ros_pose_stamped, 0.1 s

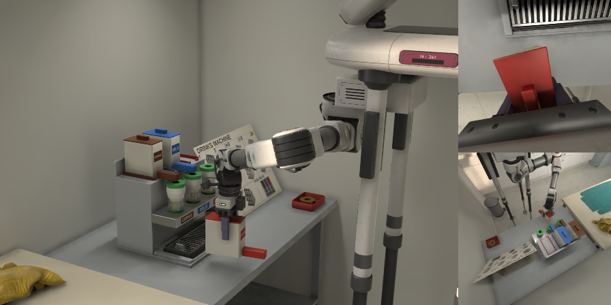R 523 165 115, 0 0 -100, 15 -99 0, 56. Base. Camera -329 1718 878, 46 -84 -28, -88 -48 0
pose: {position: {x: 0.5234, y: 0.1651, z: 0.1149}, orientation: {x: 0.997, y: 0.075, z: -0.002, w: 0.001}}
gripper: {position: 0.0558}
base: {forward: 0.0000, left: 0.0000, turn_left: 0.000}

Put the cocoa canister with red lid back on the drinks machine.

pose: {position: {x: 0.5241, y: 0.1575, z: 0.1314}, orientation: {x: 0.997, y: 0.075, z: -0.002, w: 0.001}}
gripper: {position: 0.0501}
